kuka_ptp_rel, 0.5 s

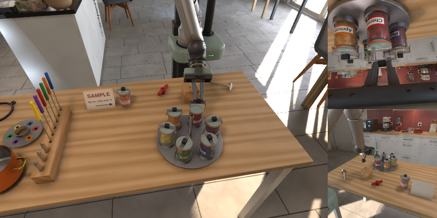R joints 45 34 39 130 -164 39 149, 603 -108 148, 84 -15 -52, 18 98 0, 17. Torso joints 514. Base. Camera 1168 -326 667, -71 10 -70, 15 99 -2

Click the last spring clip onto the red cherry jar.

PTP_REL {A1 4.40, A2 2.99, A3 4.77, A4 -0.31, A5 0.78, A6 1.80, A7 -4.44}
GRIP(7.6)
